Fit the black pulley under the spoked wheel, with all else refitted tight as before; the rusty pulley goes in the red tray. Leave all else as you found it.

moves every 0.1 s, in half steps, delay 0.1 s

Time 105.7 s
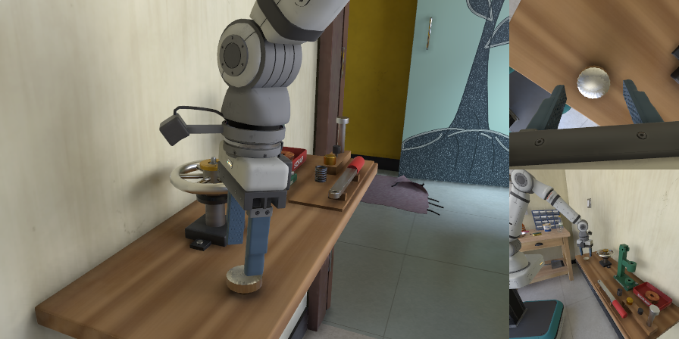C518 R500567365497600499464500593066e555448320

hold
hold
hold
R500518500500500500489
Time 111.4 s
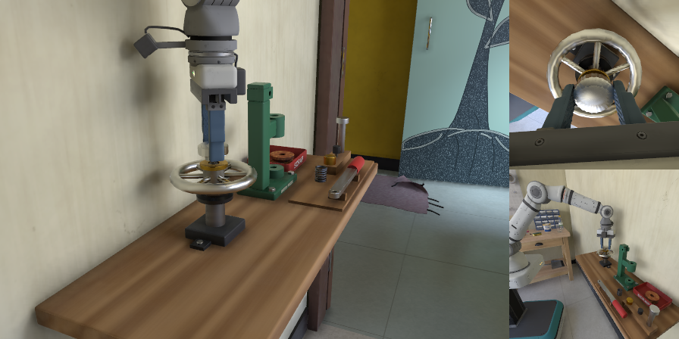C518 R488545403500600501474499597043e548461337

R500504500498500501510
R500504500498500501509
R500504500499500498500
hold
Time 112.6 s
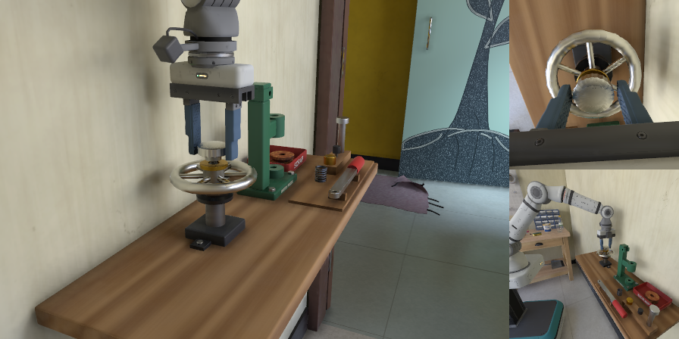C518 R488546403500600500403500526052e548462337

R500498500501384502500
R500498500501386502500
R500498500502384499500
R500500500502384499500
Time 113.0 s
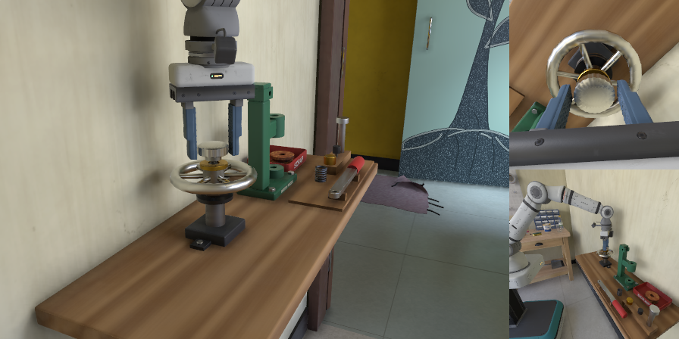C518 R488546403499600500416499446052e548462337

R500500500501384502500
R500498500501386502500
R502498499501386502500
R501498497502384499500
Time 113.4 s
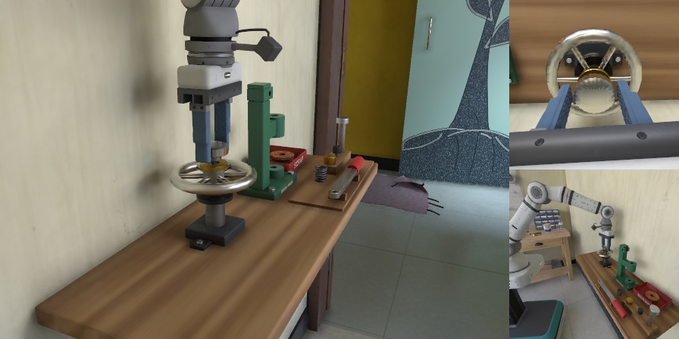C518 R488545403500600500484500401052e548461337

R500500500502384499500
R500500500501384502500
R500500500501384502500
R500498500501384502500
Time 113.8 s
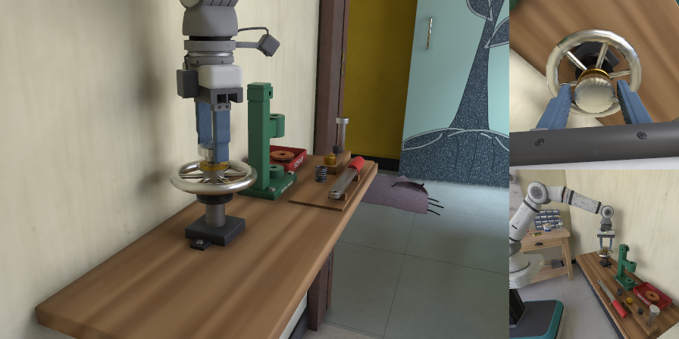C518 R488546403500600500563500422052e548462337

R500498500501384502500
R500500500501384502500
R502498499503386501500
R500498500503386501500
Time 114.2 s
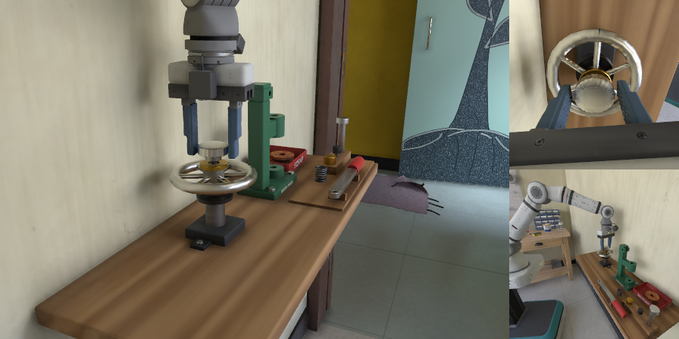C518 R488545403500600500600500495052e548461337

R500498500501392502500
R500500500500430500500
hold
R500500500500496500500
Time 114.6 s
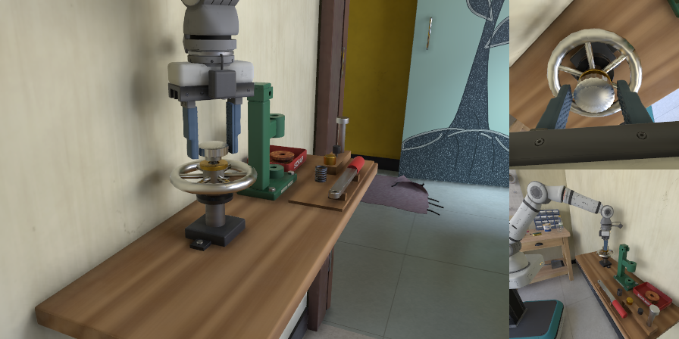C518 R488545403500600500585500553052e548462337

R500500500500500500460
R500500500500500500460
R500498500500500500460
R500498500500500500460
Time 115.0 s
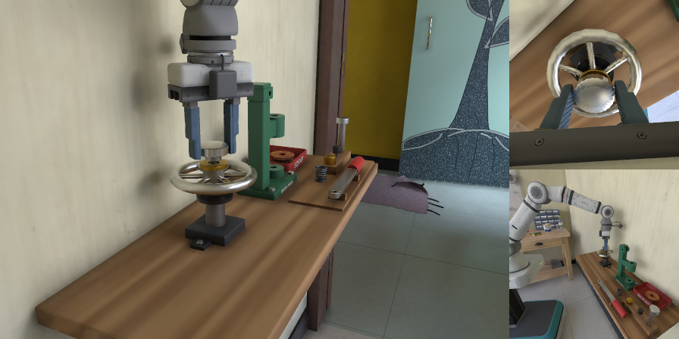C518 R488545403500600500584500554044e548462337

R500498500500508500490
R500498500500546500490
R500498500500588500490
R500498500500612500500
